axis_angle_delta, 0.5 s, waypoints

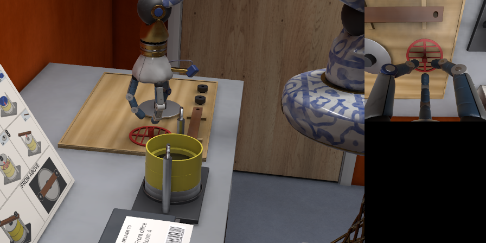R 531 184 870, 0 0 -100, 48 88 0, 29, tips 0 -23 147, 19 11 147, -19 11 147. Base. Camera 309 1409 1459, 11 -89 -44, -99 -14 5

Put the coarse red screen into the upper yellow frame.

position: 0.2 -0.2 -4.1; rotation: 0.49 -0.40 0.77 0.7; gripper: 2.9; thumb: 0.0 0.0 0.0; index: 0.0 0.0 0.0; middle: 0.0 0.0 0.0
base: 0.0 0.0 0.0
